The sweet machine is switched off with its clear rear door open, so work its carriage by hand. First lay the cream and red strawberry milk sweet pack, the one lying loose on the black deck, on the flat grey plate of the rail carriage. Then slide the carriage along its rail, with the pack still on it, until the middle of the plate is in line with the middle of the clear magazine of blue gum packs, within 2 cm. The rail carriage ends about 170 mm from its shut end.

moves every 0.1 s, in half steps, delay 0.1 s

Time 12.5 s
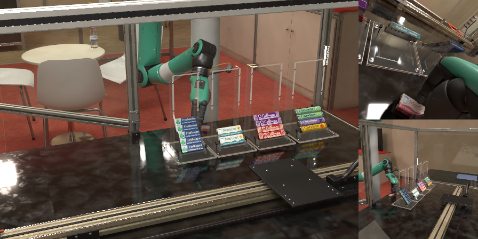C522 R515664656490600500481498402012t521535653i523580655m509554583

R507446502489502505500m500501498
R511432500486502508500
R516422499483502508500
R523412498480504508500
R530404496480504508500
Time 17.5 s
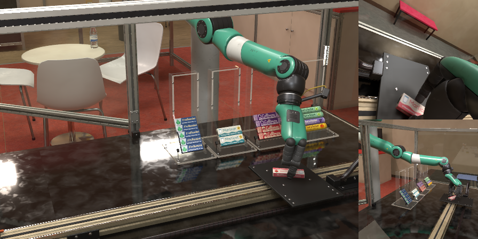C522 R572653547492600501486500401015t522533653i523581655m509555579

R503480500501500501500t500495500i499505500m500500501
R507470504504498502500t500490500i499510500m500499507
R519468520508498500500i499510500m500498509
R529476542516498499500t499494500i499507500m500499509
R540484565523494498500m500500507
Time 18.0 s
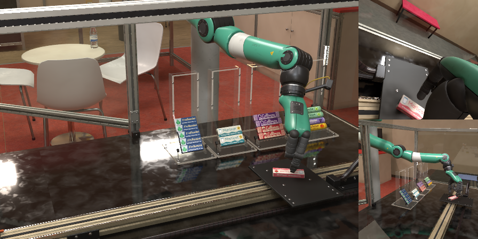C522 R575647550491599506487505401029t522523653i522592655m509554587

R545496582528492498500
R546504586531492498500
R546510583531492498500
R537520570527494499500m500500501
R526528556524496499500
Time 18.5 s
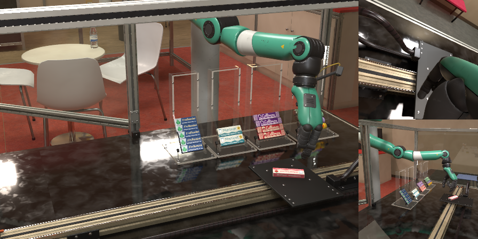C522 R587647573492595530495530405031t521522653i521594655m509554592

R512530538517496498500
R502528523510498499500
R500518508
hold
hold
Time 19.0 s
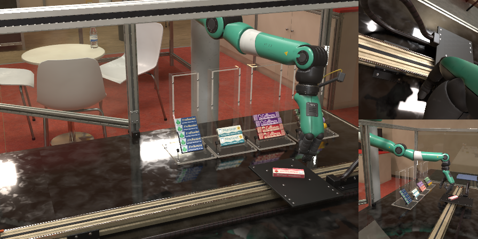C522 R589654581491591540497540408031t521522653i521594655m509554593

hold
R489500497503500500500
R479500492
R479500490503500500500
R478500491504500499500
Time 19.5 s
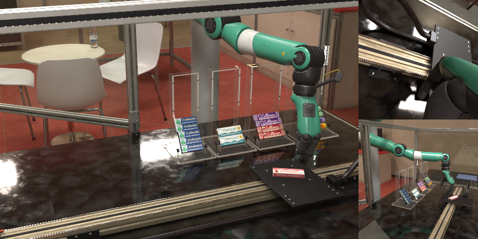C522 R586654580492591541497541409031t521522653i521594655m509554593

R468496487504500499500
R455500482506502500500
R443500477507502502500
R433500476507502502500i498503500
R428500474
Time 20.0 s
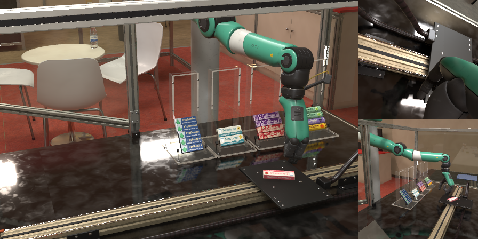C522 R576653575492588546497546411030t521522653i523592655m509554593

R428500474504502502500
R431500474507502502500i497504500
R431502474
R434502477i497505500
R438502479501502501500
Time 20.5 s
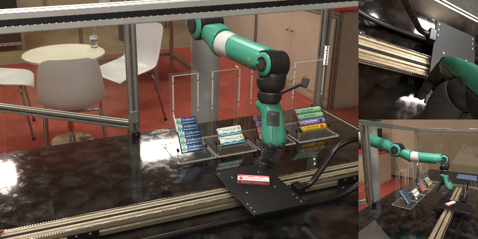C522 R559653568492587550497549413030t521522653i522592655m509554593

R448502483i498506500
R456502486503502503500
R469502491i498507499
R478502494
R486502497
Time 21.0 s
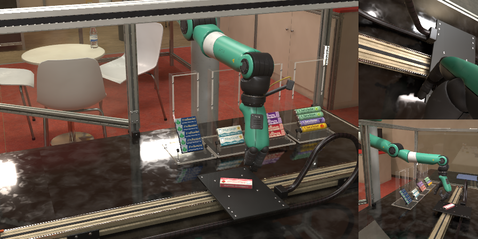C522 R548652565492586551497551414031t521522653i522592654m509554593

R492502497500502500500
Ri497507501
hold
R499500501t500497500i497511500
R507492507t500492500i497517499
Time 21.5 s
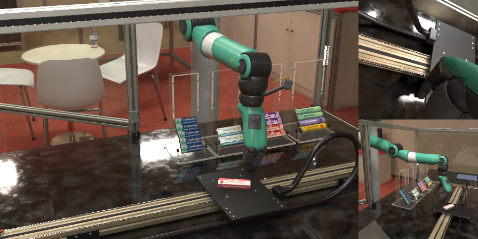C522 R547652564493586551496551414031t521522653i521594655m509554593

R518478513t500486500i498524498
R525454515t500483500i499526497
R525434515t500482500i501514500
R520414512t500482500i502506502
R518404510t500484498i502505500
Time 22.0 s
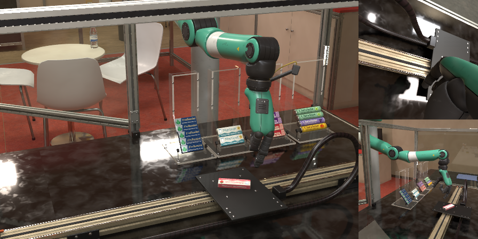C522 R553641568493586550496550414069t521500654i520625653m509554593

R513404507t500489498
R508414506
R506434506
R504454504
R501478501
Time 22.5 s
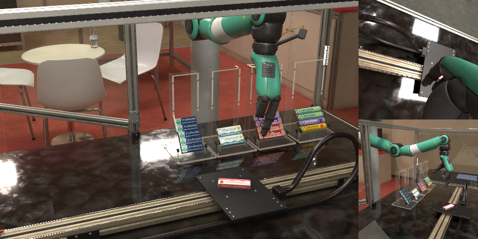C522 R555618569493586550496550413085t521486652i521629653m509554593

hold
hold
hold
hold
hold
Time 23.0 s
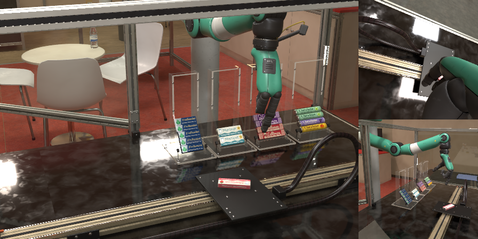C522 R556616569493586551496551414085t521486652i521629653m509554593

hold
hold
hold
hold
hold
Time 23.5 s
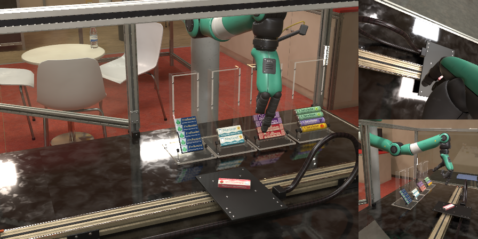C522 R556617569493586551496551414085t521486652i521629653m509554593

done
